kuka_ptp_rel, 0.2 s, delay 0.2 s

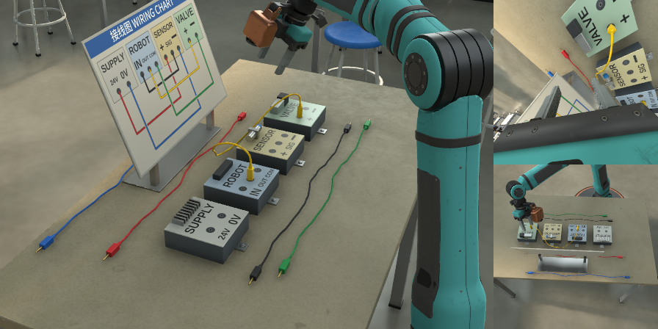R joints 45 11 86 23 75 -119, 643 -472 192, 38 15 -91, -88 37 -30, 59. Camera 40 865 835, 38 -75 -54, -89 -45 1

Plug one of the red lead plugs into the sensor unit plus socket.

PTP_REL {A1 -2.95, A2 0.47, A3 0.56, A4 -6.74, A5 -2.82, A6 -0.62}
